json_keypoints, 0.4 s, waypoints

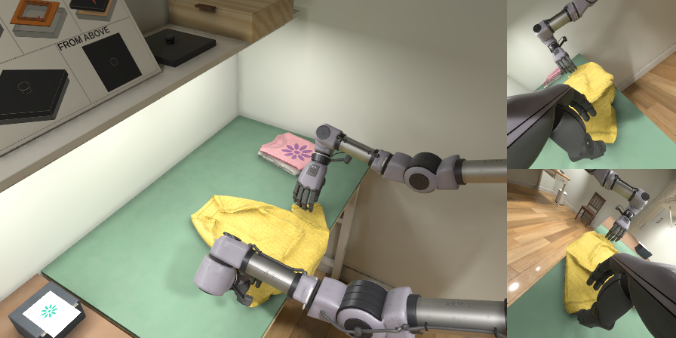R 638 -190 27, 0 8 -100, -3 100 8, 44, tips 15 17 125, 23 75 126, 5 76 126, -13 75 122, -34 75 110. L 634 212 27, 0 -9 -100, 2 100 -9, 44, tips 15 -16 124, 23 -76 126, 5 -76 125, -13 -76 122, -34 -75 109. Base. Camera 290 764 938, 41 -68 -61, -85 -52 1
{"right": {"points": [637.7, -200.0, 146.7, 638.8, -221.7, 24.4, 637.1, -158.1, 29.8], "thumb": [15.1, 16.8, 124.5], "index": [23.1, 75.5, 125.6], "middle": [5.0, 75.7, 125.5], "ring": [-13.3, 75.4, 121.7], "little": [-34.0, 75.3, 109.5]}, "left": {"points": [633.5, 222.3, 147.0, 634.2, 244.0, 24.6, 633.0, 179.8, 30.2], "thumb": [15.2, -16.2, 124.3], "index": [23.1, -75.7, 125.6], "middle": [5.0, -75.6, 125.5], "ring": [-13.3, -75.6, 121.8], "little": [-34.0, -75.4, 109.5]}, "base": [0.0, 0.0, 0.000]}

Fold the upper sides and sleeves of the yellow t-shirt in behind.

{"right": {"points": [636.0, -194.6, 137.3, 637.8, -215.3, 16.5, 635.2, -165.8, 18.2], "thumb": [15.1, 23.0, 123.5], "index": [23.0, 70.2, 125.1], "middle": [5.0, 71.8, 125.0], "ring": [-13.3, 71.7, 121.7], "little": [-33.5, 72.2, 109.5]}, "left": {"points": [633.2, 215.9, 136.9, 634.4, 239.1, 16.1, 631.9, 184.6, 17.9], "thumb": [15.2, -21.1, 123.8], "index": [22.9, -72.0, 125.1], "middle": [5.0, -72.7, 125.0], "ring": [-13.6, -74.1, 121.8], "little": [-33.8, -74.0, 109.5]}, "base": [0.0, 0.1, -0.001]}
